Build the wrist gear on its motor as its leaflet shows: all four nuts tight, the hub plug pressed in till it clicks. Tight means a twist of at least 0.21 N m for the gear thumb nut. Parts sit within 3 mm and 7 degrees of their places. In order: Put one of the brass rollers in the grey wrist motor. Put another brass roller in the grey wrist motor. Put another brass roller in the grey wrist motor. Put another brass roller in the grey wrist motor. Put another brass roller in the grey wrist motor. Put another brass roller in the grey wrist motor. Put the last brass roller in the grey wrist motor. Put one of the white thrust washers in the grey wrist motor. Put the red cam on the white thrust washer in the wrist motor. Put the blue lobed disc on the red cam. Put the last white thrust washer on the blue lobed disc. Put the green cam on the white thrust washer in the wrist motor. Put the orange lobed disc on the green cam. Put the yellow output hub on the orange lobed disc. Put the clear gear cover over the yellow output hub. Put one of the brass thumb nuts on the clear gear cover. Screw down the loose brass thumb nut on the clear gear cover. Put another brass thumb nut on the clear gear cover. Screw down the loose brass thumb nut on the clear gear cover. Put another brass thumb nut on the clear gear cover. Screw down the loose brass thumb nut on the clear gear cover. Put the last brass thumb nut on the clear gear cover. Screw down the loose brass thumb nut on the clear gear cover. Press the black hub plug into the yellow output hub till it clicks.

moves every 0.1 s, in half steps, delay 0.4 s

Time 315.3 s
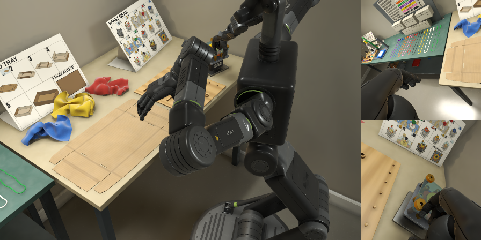C540 R542731654500600500437500577023t515518624i514570625m506544574r490540566l478539559e625644621 L483669466500600500600500507096t515512623i521394624m504394625r487393622l472396602e501639391

R505498530i500499500e502502498
R525496528e514494487
R539498523
R547498514i499498500
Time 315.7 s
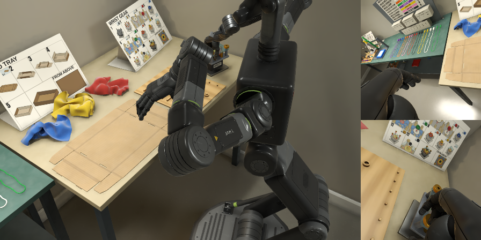C540 R533731655500600500436501577027t515518624i515578625m506544574r490540566l478539559e619649626 L482670466500600500600500507096t515512623i521394624m504394625r487393622l472396602e501639391

R547500500i499494499
R533500482
R514498475i500496500
R490498469i500500501
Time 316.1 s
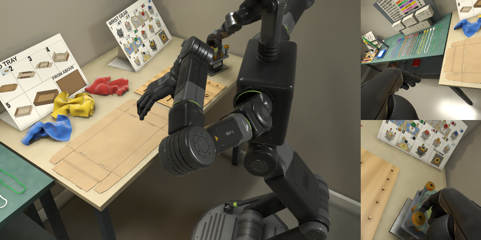C540 R539731661500600500436500577028t515518624i515580626m506544574r490540566l478539559e623646623 L483669466500600500600500507096t515512623i521394624m504394625r487393622l472396602e501639391

R472498468i500501500
R455500474
R444500482
R445500500i501508501
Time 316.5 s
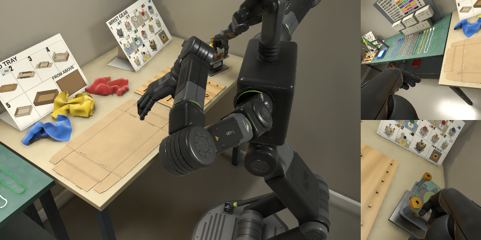C540 R544731657500600500436500577026t515518624i515574625m506544574r490540566l478539559e626644620 L483669466500600500600500507096t515512623i521394624m504394625r487393622l472396602e501639391

R458500514i500509501
R478500512i500503501
Ri500499500
hold
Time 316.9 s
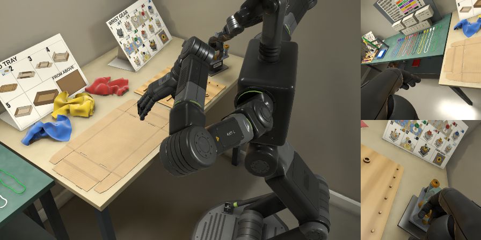C540 R536731652500600500436500577024t515518624i515572625m506544574r490540566l478539559e623648623 L483669465500600500600500507096t515512623i521394624m504394625r487393622l472396602e501639391

hold
hold
R500498512
R509498525
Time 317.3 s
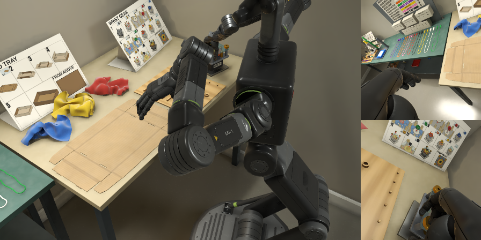C540 R533731654500600500436500577026t515518624i515576625m506544574r490540566l478539559e619650626 L483669466500600500600500507096t515512623i521394624m504394625r487393622l472396602e501639391

R526498530
R539500523
R549500513i499499500
R549500499i499495500
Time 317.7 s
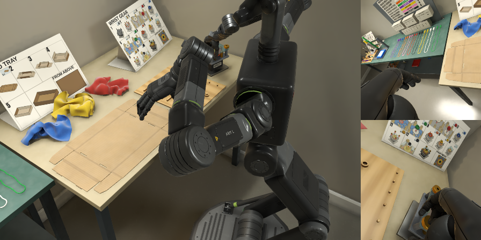C540 R533731656500600500436500577026t515518624i516575625m506544574r490540566l478539559e620650626 L483670466500600500600500507096t515512623i521394624m504394625r487393622l472396602e501639391

R536498483i499493500
R515498473i500495500
R492498469i500499500
R470498469
